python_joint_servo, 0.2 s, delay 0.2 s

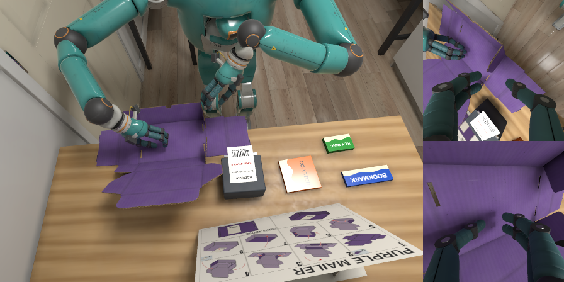R joints 78 76 -48 92 108 -75 -61, 539 -249 28, 0 46 -89, -2 89 46, 28, tips 0 -23 145, 12 23 147, -12 22 146. L joints 95 41 -47 121 70 -87 38, 452 -50 122, 26 -45 -86, -52 68 -52, 42, tips 0 30 146, 12 -29 147, -12 -29 147. Torso joints 377. Base. Camera 921 -18 789, -45 -6 -89, 1 100 -8
right.servo_j([1.363, 1.332, -0.838, 1.610, 1.889, -1.317, -1.057])
right.gripper.move(0.028)
right.move_thumb(0.000, -0.023, 0.145)
right.move_index(0.012, 0.023, 0.147)
right.move_middle(-0.012, 0.022, 0.146)
left.servo_j([1.659, 0.720, -0.817, 2.105, 1.221, -1.523, 0.669])
left.gripper.move(0.042)
left.move_thumb(0.000, 0.030, 0.146)
left.move_index(0.012, -0.029, 0.147)
left.move_middle(-0.012, -0.029, 0.147)
torso.move(0.377)
base.move(0.000, 0.000, 0.000)

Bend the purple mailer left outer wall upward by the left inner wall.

right.servo_j([1.350, 1.324, -0.843, 1.603, 1.888, -1.309, -1.067])
right.gripper.move(0.044)
right.move_thumb(0.000, -0.038, 0.148)
right.move_middle(-0.012, 0.023, 0.146)
left.servo_j([1.550, 0.775, -0.843, 2.334, 0.975, -1.582, 1.025])
left.gripper.move(0.045)
left.move_thumb(0.000, 0.032, 0.146)
left.move_index(0.012, -0.030, 0.147)
left.move_middle(-0.012, -0.030, 0.147)
